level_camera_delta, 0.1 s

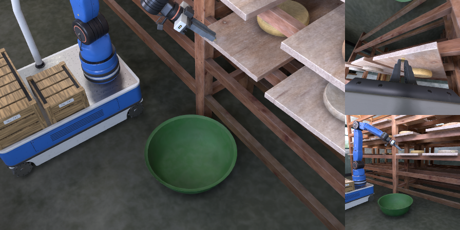R 97 1040 1271, 78 62 -8, 9 1 100, 12. Camera 1859, -5 77 64, 100 6 0

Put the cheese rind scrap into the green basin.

R465523466500510506498
